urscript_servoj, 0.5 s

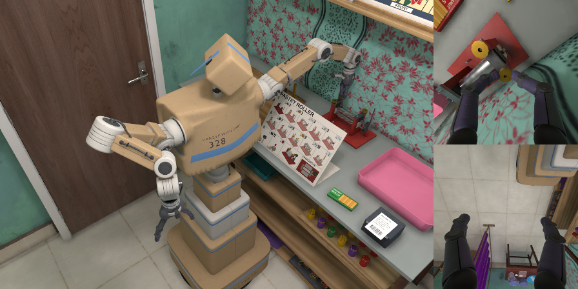R joints -13 134 16 133 -56 28 64, 273 -383 229, 0 0 -100, 0 100 0, 126, tips 0 -74 146, 0 74 147. L joints -5 113 -78 53 -4 62 52, 73 801 161, 4 -3 -100, -78 63 -5, 18, tips 0 17 145, 0 -17 146. Torso joints 503. Base. Camera 961 -687 1345, -58 42 -69, 60 80 -2
servoj([-0.2290, 2.3371, 0.2786, 2.3219, -0.9823, 0.4801, 1.1087]) # right
rq_move(0) # right
set_thumb([0.000, -0.074, 0.146]) # right
set_index([0.000, 0.074, 0.147]) # right
servoj([-0.0928, 1.9800, -1.3641, 0.9239, -0.0779, 1.0755, 0.9036]) # left
rq_move(219) # left
set_thumb([0.000, 0.017, 0.145]) # left
set_index([0.000, -0.017, 0.146]) # left
set_torso([0.503])
set_base([0.000, 0.000, 0.0000])

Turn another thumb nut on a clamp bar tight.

servoj([-0.2292, 2.3360, 0.2773, 2.3209, -0.9826, 0.4793, 1.1067]) # right
servoj([-0.1570, 1.9813, -1.3958, 0.9114, 0.0900, 1.0919, 0.6255]) # left
rq_move(250) # left
set_thumb([0.000, -0.014, 0.127]) # left
set_index([0.000, 0.029, 0.113]) # left
set_base([0.000, 0.000, 0.0001])
